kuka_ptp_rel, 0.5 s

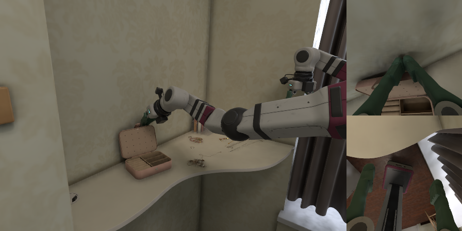R joints 88 -2 32 -163 113 -153, 541 37 201, 0 0 -100, 0 -100 0, 100. L joints 47 46 42 14 -48 18, 619 633 148, 64 50 -59, 55 -83 -11, 0. Torso joints 718. Camera -213 614 402, 96 -11 -27, -11 -99 1

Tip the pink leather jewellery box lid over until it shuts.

R: PTP_REL {A1 0.55, A2 0.01, A3 -1.30, A4 0.10, A5 -0.71, A6 -0.16}
L: PTP_REL {A1 1.25, A2 -0.34, A3 -2.81, A4 -0.14, A5 1.56, A6 -0.77}
